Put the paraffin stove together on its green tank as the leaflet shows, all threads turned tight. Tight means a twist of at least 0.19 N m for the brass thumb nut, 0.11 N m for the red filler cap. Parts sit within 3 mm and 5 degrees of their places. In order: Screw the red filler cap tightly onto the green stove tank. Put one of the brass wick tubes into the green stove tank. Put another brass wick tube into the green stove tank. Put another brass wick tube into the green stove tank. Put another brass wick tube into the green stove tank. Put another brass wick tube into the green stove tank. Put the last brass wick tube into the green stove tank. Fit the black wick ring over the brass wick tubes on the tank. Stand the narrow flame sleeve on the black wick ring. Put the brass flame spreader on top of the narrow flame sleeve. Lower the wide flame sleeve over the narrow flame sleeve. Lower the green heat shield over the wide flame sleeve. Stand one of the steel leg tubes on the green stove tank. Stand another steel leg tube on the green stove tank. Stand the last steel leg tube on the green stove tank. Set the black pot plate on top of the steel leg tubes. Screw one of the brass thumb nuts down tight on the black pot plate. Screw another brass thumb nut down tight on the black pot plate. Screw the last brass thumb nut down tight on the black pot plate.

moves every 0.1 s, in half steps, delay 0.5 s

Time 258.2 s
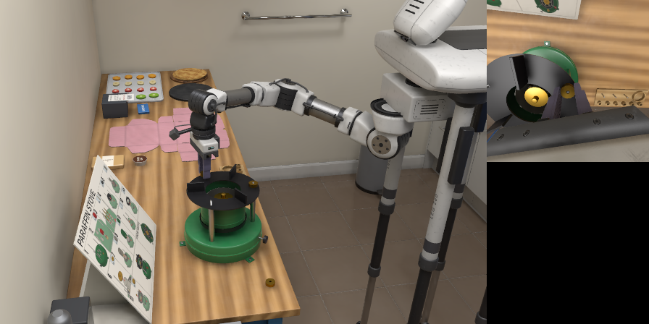C529 R473704588499600499457500590025e534664654

R500500498500622500500
R500500498500622500500
R500500500500624500500
R500500498500624500500
R500500498500622500500
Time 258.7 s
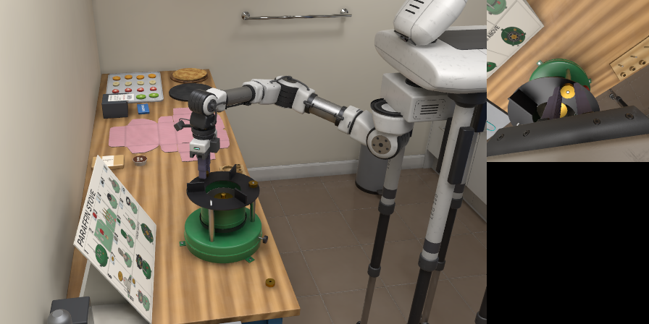C529 R473704588499600500546501589025e535661654

R500500498498622500500
R500500498498622500500
R500500498500624500500
R500500498500622500500
R500500498500622500500
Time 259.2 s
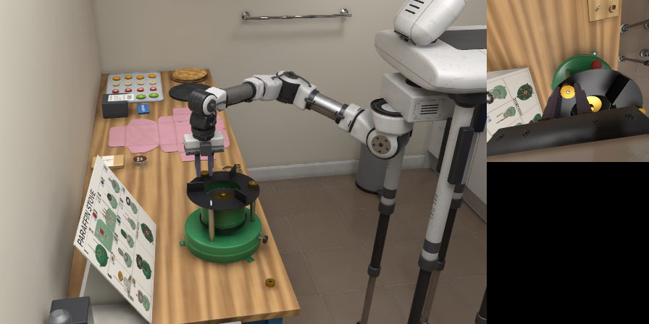C529 R473704588499600500600501503025e536656654

R500500498500622500500e502492500
R498500498500624500500
R498500498500624500500
R498500500500624502500e498506500
R498500500500622502500
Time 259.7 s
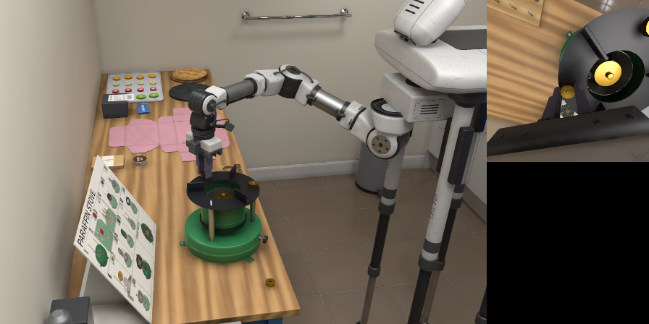C529 R473704588499600499552500415025e538651653

R500500500500622500500
R500500500500622500500e500500500
R500500500500624500500
R500500500500624500500e502496500
R500500500500622500500
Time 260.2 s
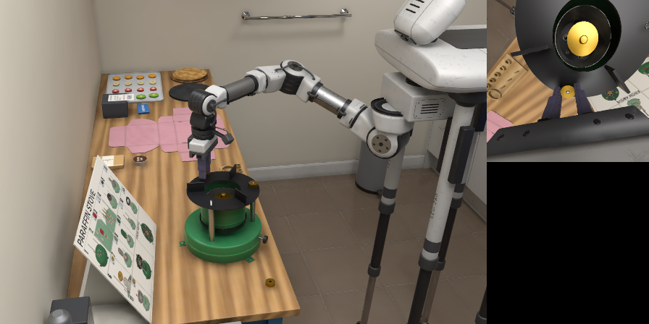C529 R473704588499600500451499413025e538650653

R500500500500598500500
R500500500500552500500
R500500500500516500500
hold
hold
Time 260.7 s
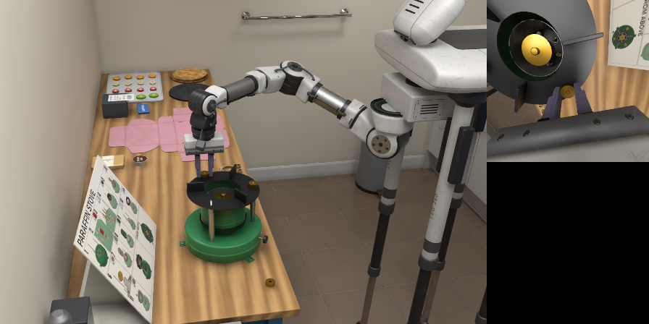C529 R473704588499600500400499500025e538648652

R500500500500500500510
hold
hold
hold
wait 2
R500500500500492500500
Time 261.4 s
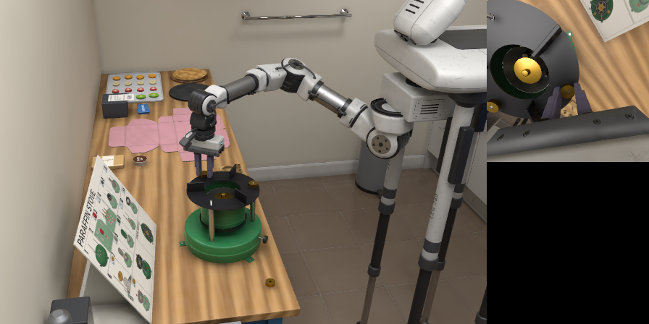C529 R473704588499600500405499533025e539647652

R500500500500454500500
R500500500500410500500
R500502500500384500500
R500500500500378500500
R500500500500376500500
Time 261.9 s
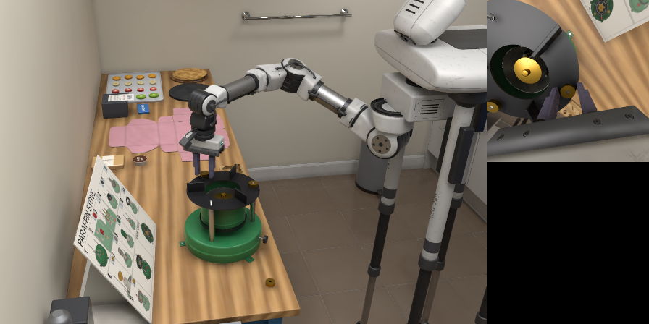C529 R473704588499600500405499531035e539647652

R500500500500376500500
R500502500500378500500
R500500498500378500500
R500500500500378500500
R500500500500376500500
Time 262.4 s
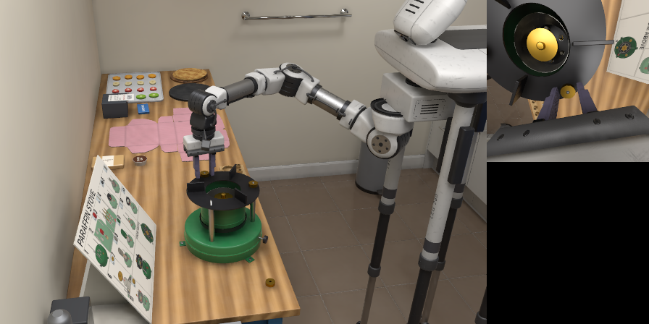C529 R473704588499600499417499444035e537652653

R500502500500376500500
R500500500500378500500
R500500500500378500500
R500500500500378500500
R500500500500376500500
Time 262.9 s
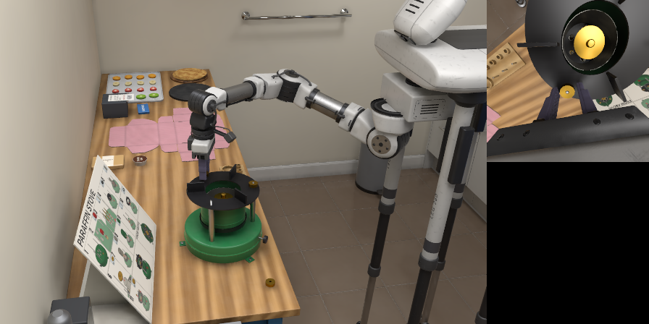C529 R473704588499600499508500400035e536657654

R500500500500378500500
R500500500500378500500
R500500500500378500500
R500500500500376500500e500502500
R500500500500376500500e502496502
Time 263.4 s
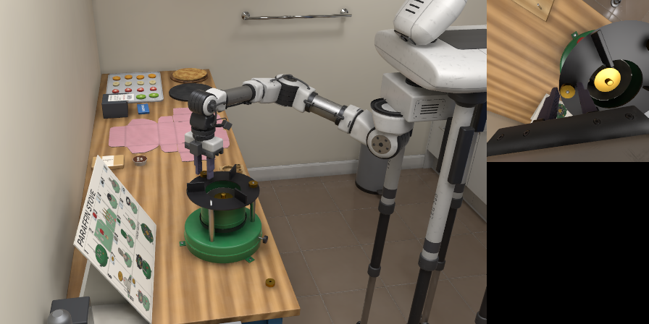C529 R473704588499600499586500449035e535660654

R500500500500378500500
R500500500500378500500
R500502500500378500500
R500500500500376500500
R500500500500376500500
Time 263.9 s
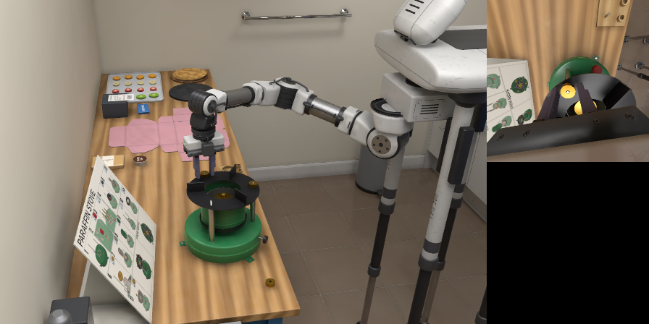C529 R473704588499600499581501559035e534663654

R500500500500384500500
R500500500502424500500
hold
hold
hold
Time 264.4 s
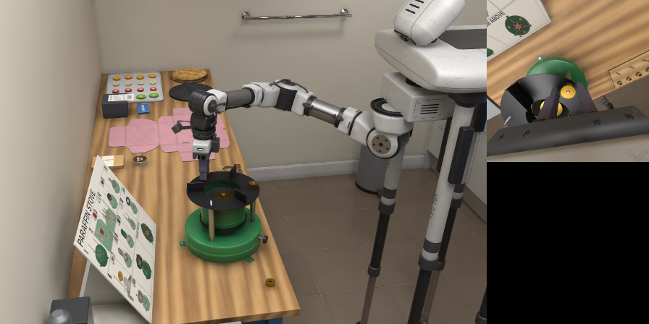C529 R473704588499600499488501599035e534665654

R500500500500500500466
hold
hold
hold
R500500498498508500500
R500500498498548500500e504484502
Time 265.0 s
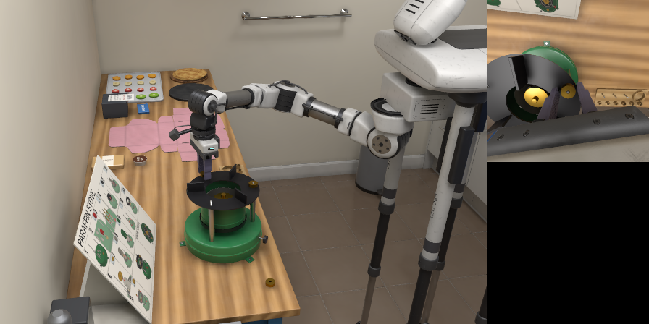C529 R473704588499600500456500590035e533666654

R500500498500590500500e510462501
R500500500500616500500
R500500500500622500500
R500500500500624500500
R500500498498624500500
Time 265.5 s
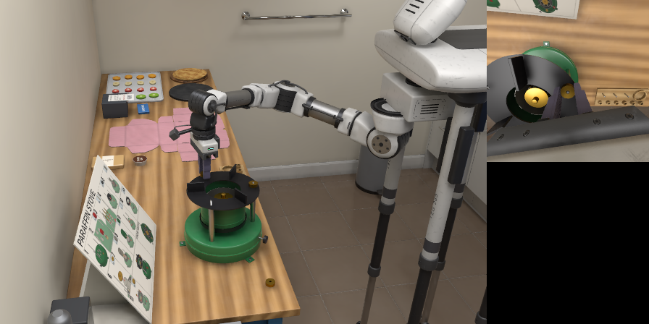C529 R473704588499600500460500592025e533666654

R500500498498622500500
R500500498500622500500
R500500498500622500500e504488500
R500500498500622500500
R500500500500624500500
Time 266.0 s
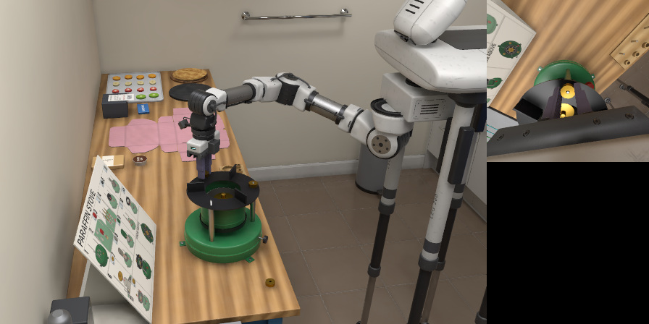C529 R473704588499600500555501583025e535659654

R500500500500624500500
R500500498500622502500
R500500498500622502500
R500500498500622500500
R500500500500624500500e504488498
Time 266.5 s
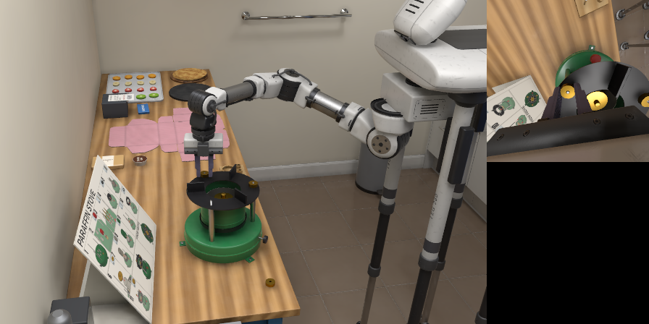C529 R473704588499600500600501493025e536655654

R500500500500624500500e500504502
R500500500500622500500e498510504
R500500498500622500500
R500500498500622500500e500500500
R500500498500624500500e498508502
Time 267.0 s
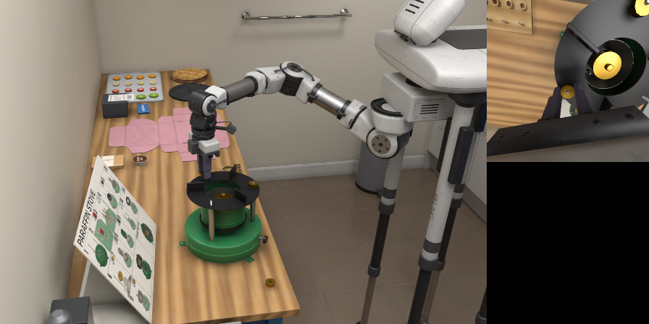C529 R473704588499600499533500406025e538649652

R500500500500624500500
R500500500500624500500e500504502
R500500500500622500500e498504500
R500500500500622500500
R500500500500614500500
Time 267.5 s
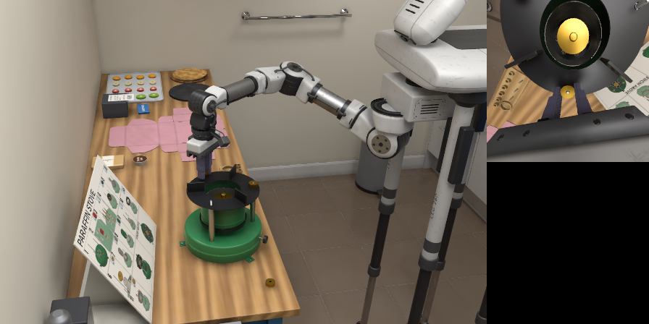C529 R473704588499600500434499425025e537650653

R500500500500576500500
R500500500500532500500
hold
hold
R500500500500500500510
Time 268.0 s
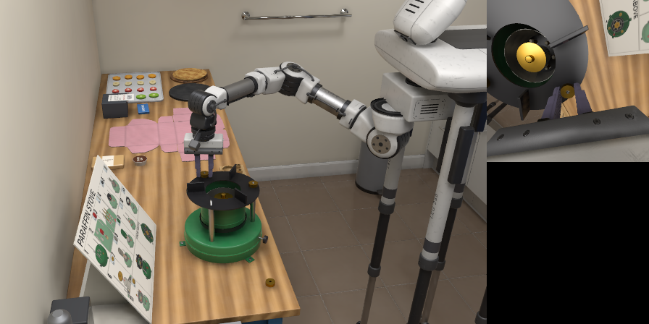C529 R473704588499600500402499519025e538649652

hold
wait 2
R500500500500492500500
R500500500500454500500
R500500500500410500500
R500502500500384500500
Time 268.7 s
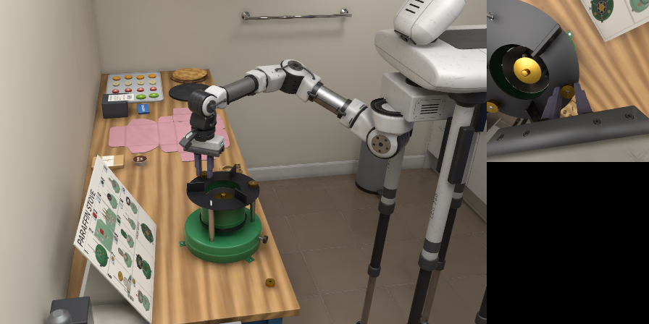C529 R473704588499600500405499532035e538648652

R500502500500378500500
R500500498500378500500
R500500500500378500500
R500500500500376500500
R500500502500376500500
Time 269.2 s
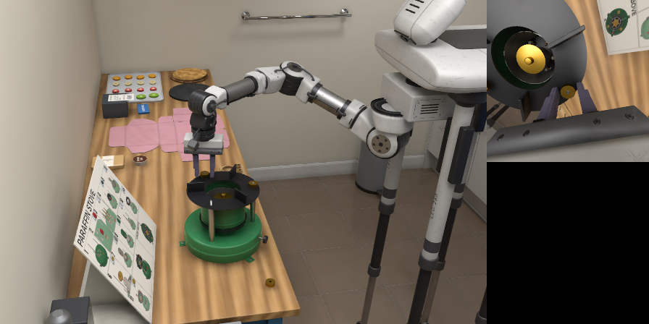C529 R473704588499600500402499483035e537651653

R500500500500378500500e494526503
R500500500500378500500
R500500498500378500500
R500500500500376500500
R500500500500376500500
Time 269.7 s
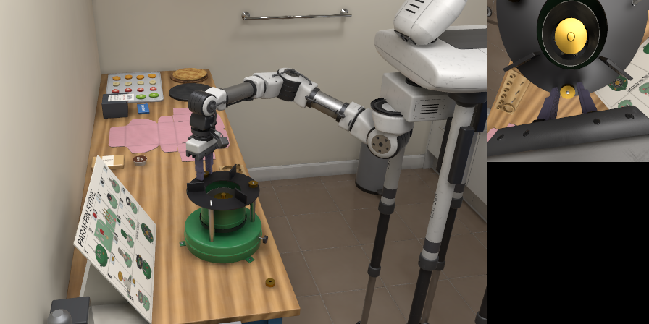C529 R473704588499600500457499410035e536655654

R500502500500378500500
R500502500500378500500
R500500500500378500500
R500498500500376500500
R500500500500378500500
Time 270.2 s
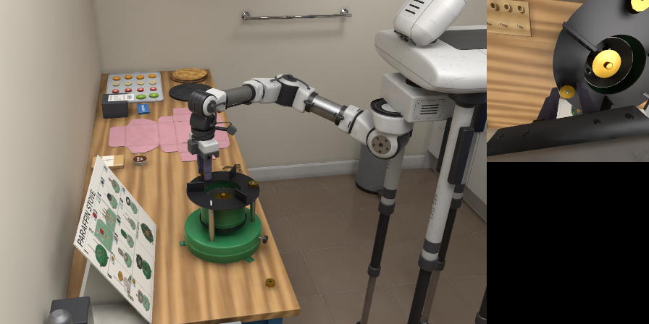C529 R473704588499600500566500425035e535661654

R500500500500378500500e502488500
R500500500500378500500
R500498500500376500500
R500502500500376500500
R500502500500378500500
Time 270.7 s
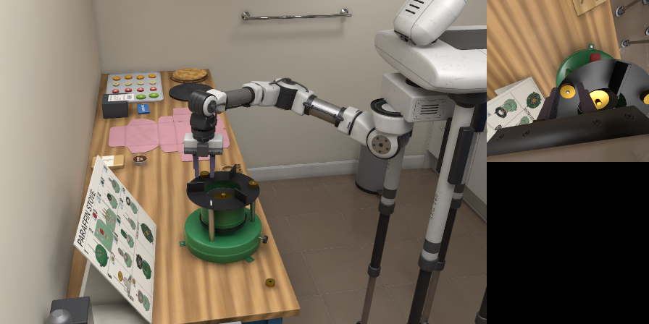C529 R473704588499600500598501520035e534664654

R500500500500378500500e502496502
R500498500500378500500e504486502
R500498500500384500500
R500500500500424500500
R500502500500468500500
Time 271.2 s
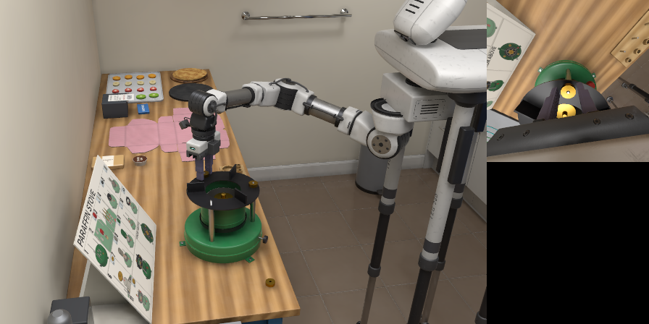C529 R472705588499600499540501592035e534664654

hold
hold
R500500500500500500466
hold
hold
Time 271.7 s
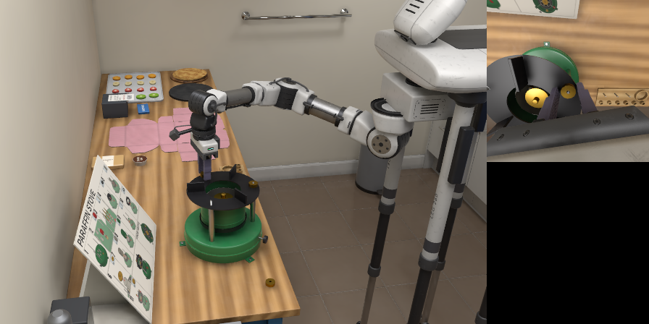C529 R473704588499600499456500590035e534664654

hold
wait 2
R500500500500508500500
R500500500500548500500
R500500498500590500500
R500500498500616500500
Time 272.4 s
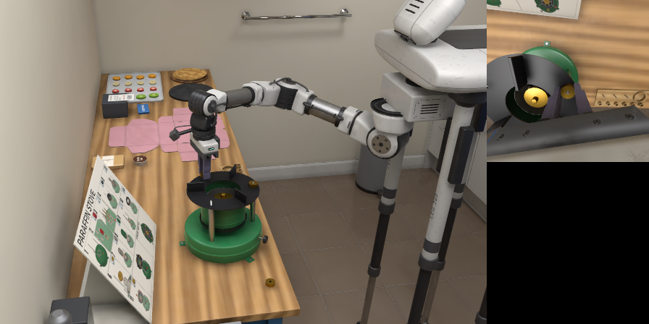C529 R473704588499600499456500590025e534664654

R500500498500622500500
R500500500500624500500
R500500500500622500500
R500500500500622500500
R500500498498622500500
R500500498498624500500
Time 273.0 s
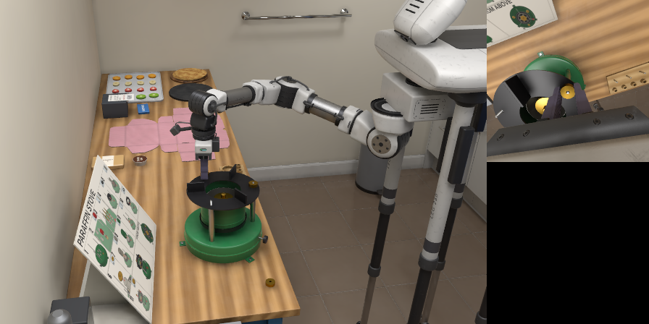C529 R473704588499600499516501599025e535661654

R500500498498624500500
R500500498500624500500
R500500500500622500500
R500500500500622500500e509470495
R500500500500622500500
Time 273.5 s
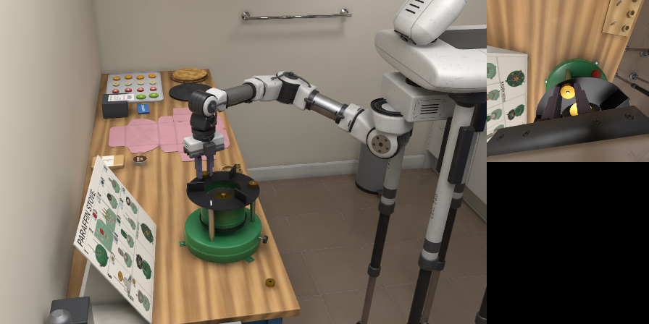C529 R473705588499600499594501535025e536657654

R500500498500624500500e502490496
R500500498500624500500e498502498
R500500500500622500500
R500500500500622500500e500498500
R500500500500622500500e498504500
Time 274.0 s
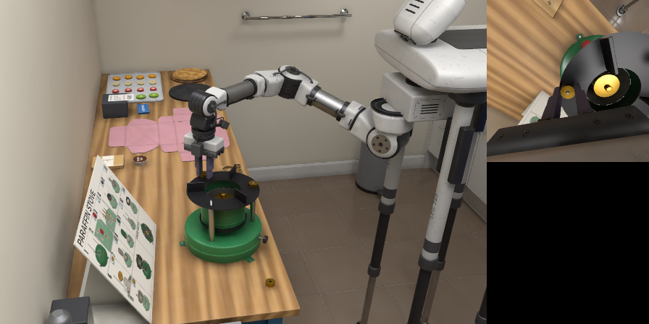C529 R473705588499600500583501444025e537652653

R500500500500624500500
R500500500500624500500e500502500
R500500500500622500500e498504500
R500500500500622500500
R500500500500624500500e498504500
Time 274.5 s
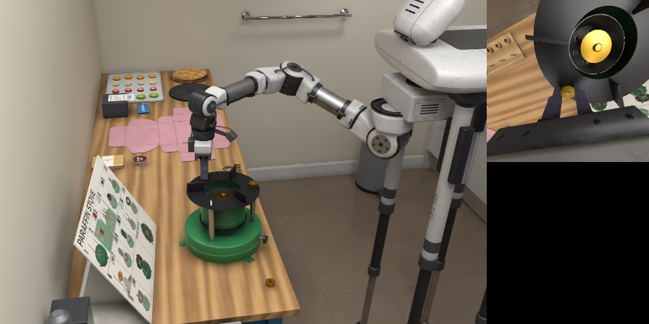C529 R473705588499600500492500400025e538650653

R500500500500624500500
R500500500500616500500e502496500
R500500500500576500500
hold
hold
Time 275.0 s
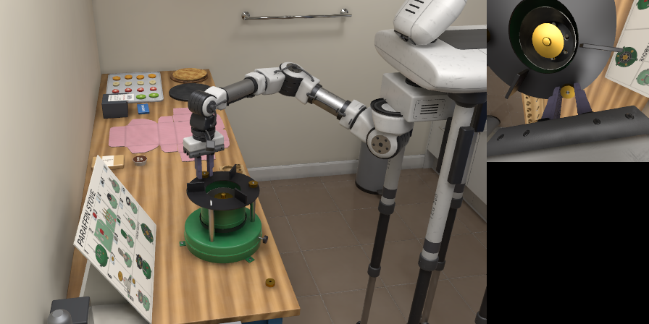C529 R473705588499600500405499468025e538650653

R500500500500500500500
hold
R500500500500500500510
hold
hold
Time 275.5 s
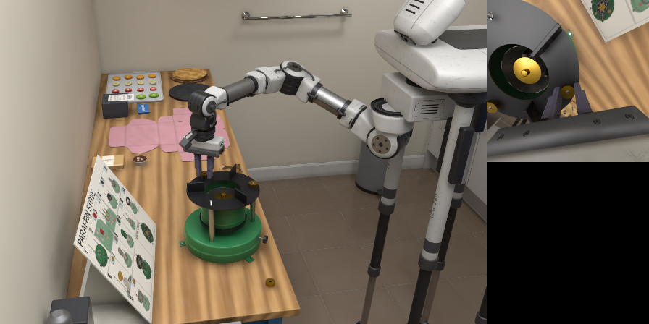C529 R473705588499600500405500533025e538649652

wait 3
R500500500500476500500
R500500500500436500500
R500500500500402500500
R500500500500388500500
R500500500500386500500
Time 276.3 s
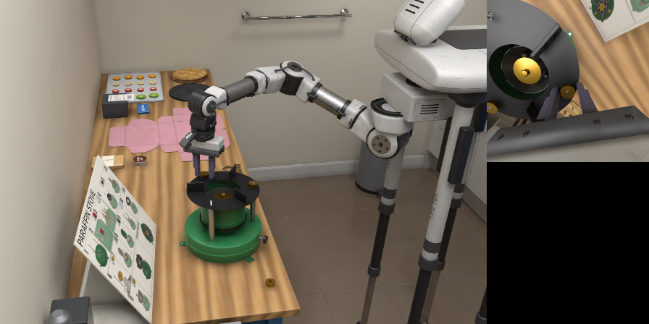C529 R473705588499600500405500533035e538649652

R500500500500386500500
R500500498500386500500
R500502500500386500500
R500500500500386500500
R500500500500386500500
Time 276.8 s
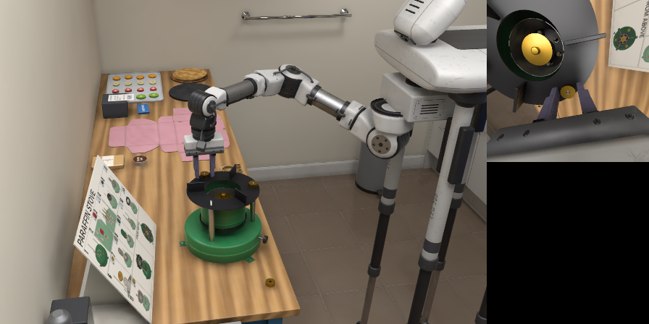C529 R473705588500600500406499467035e537652653

R500500500500386500500
R500500500500386500500
R500502500500386500500
R500500500500386500500
R500500500500386500500e494522501
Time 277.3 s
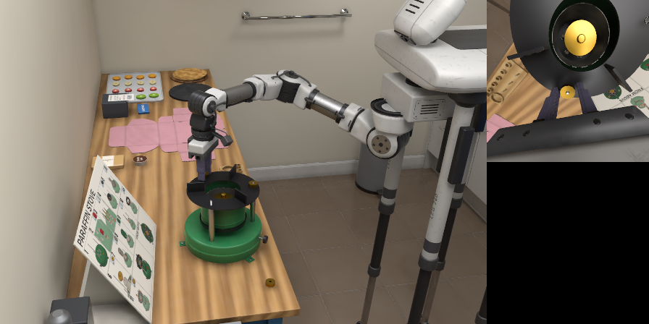C529 R473705588499600500485500401035e535658654

R500500500500386500500
R500500500500410500500
R500500500500452500500
hold
hold
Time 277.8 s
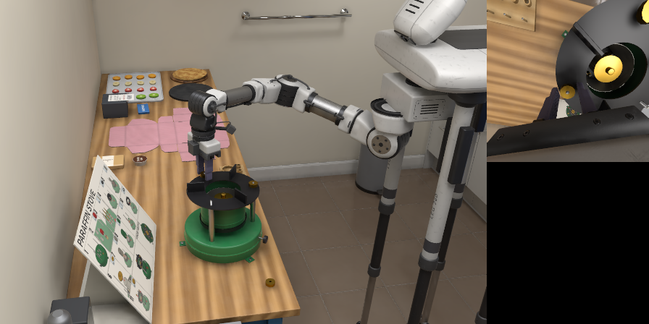C529 R473705588499600500574501432035e534662654

hold
R500500500500500500466
hold
hold
hold
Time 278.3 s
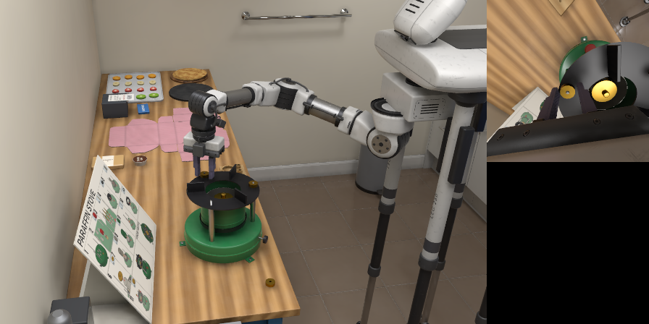C529 R473705588499600500594501467035e534664654

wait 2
R500500500500526500500
R500500500500574500500
R500500500500612500500
R500500500498626500500
R500500500498628500500
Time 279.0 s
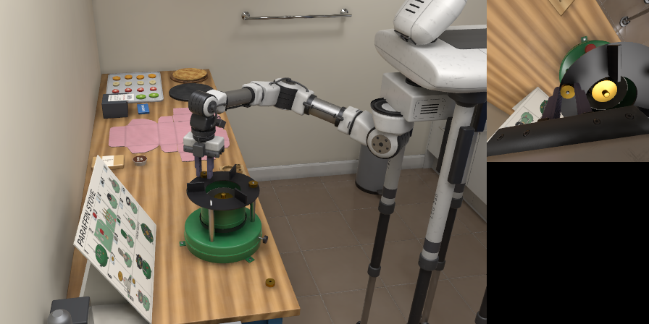C529 R473705588499600500595501467025e534664654

R500500500500628500500
R500500500500628500500
R500500500500628500500
R500500500500628500500
R500500498500628500500
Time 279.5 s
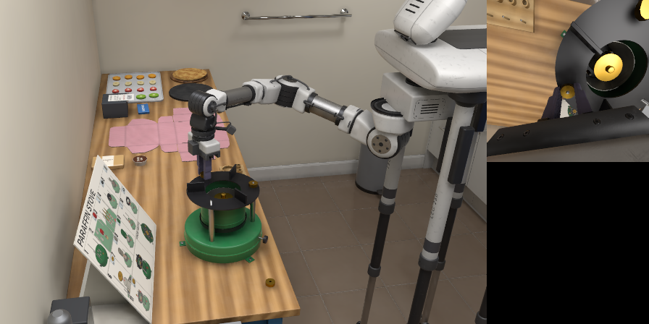C529 R473705588499600499537500407025e535660654

R500500498500628500500
R500500498500628500500e506484497
R500500500500628500500
R500500500500628500500
R500500498500602500500
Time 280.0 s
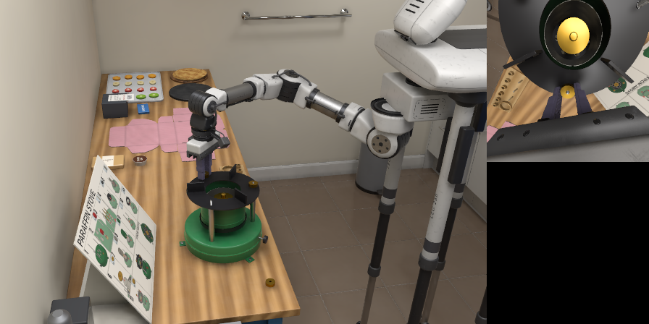C529 R473705588499600500442499418025e536656654

R500500498500556500500
hold
hold
hold
R500500500500502500517
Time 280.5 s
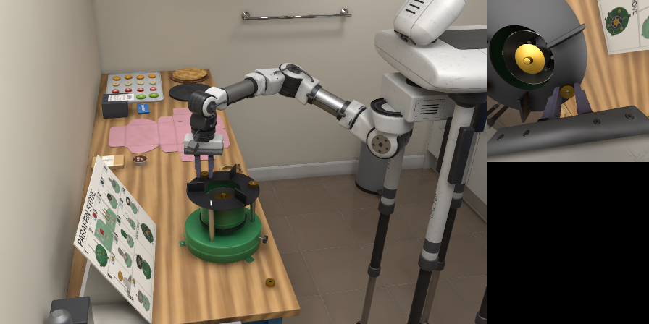C529 R473705588499600500402499520025e538650653

hold
hold
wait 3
R500488500500498500500
R502468498500496500500
R514454480500478500500
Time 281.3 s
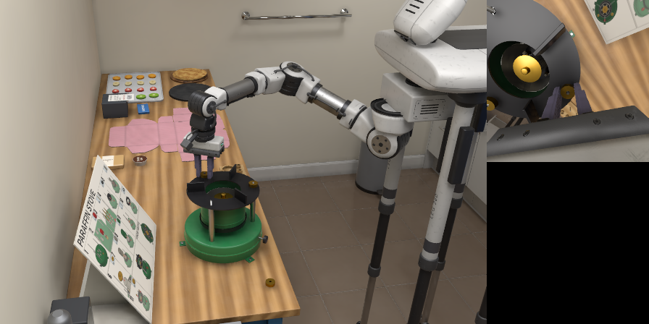C529 R473705588499600500404499527033e538650652

R533456454498446500500
R549468434500418500500
R556480425500406500500
R557488421500402500500
R559492421500402500500
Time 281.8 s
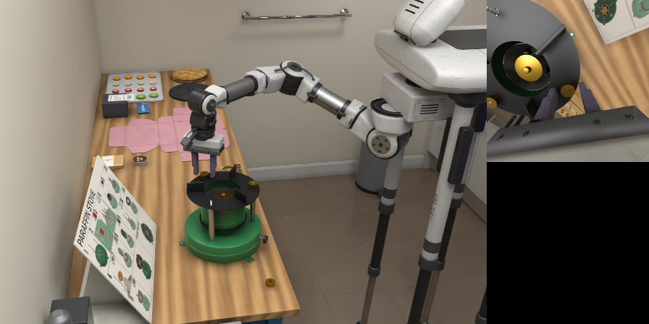C529 R473701588499600500403499526042e538647651

R559494421500402500500e478518468
R559498421500402500500
R557500421500402500500
R557498421500402500500
R559502421500402498500
